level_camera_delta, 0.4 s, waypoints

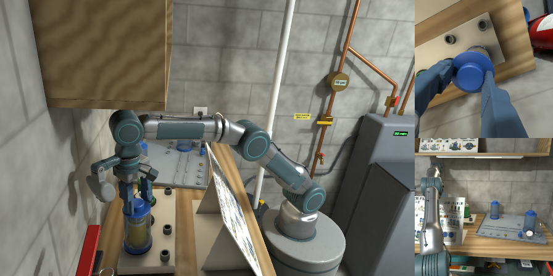R -180 531 637, 0 100 0, -56 0 -83, 53. Base. Camera 720, 3 42 91, 100 -7 0

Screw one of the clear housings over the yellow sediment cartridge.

R508498492500453501499 B500500500
